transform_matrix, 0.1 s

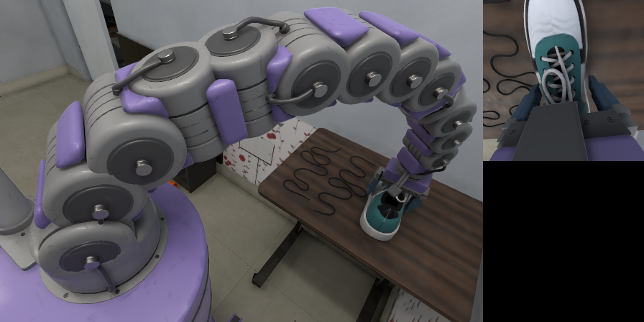R 594 -377 767, 14 0 -99, -1 -100 0, 94. Base. Camera -32 -273 1342, 61 37 -70, 56 -82 5
matrix: 0.990 -0.012 0.137 0.594 -0.012 -1.000 -0.002 -0.377 0.137 0.000 -0.991 0.767; gripper: 0.094
base: 0.000 0.000 0.000

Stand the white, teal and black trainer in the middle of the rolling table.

matrix: 0.990 -0.012 0.138 0.594 -0.012 -1.000 -0.001 -0.377 0.138 -0.001 -0.990 0.769
